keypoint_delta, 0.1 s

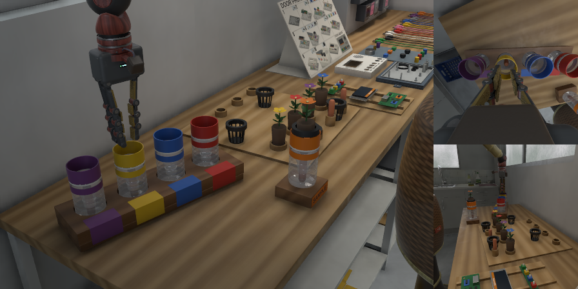R -198 428 866, 0 100 -1, 79 0 62, 24. Base. Camera 614, -1 47 88, 100 3 0

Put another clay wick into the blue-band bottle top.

R500494500501499499501499499 B500500500
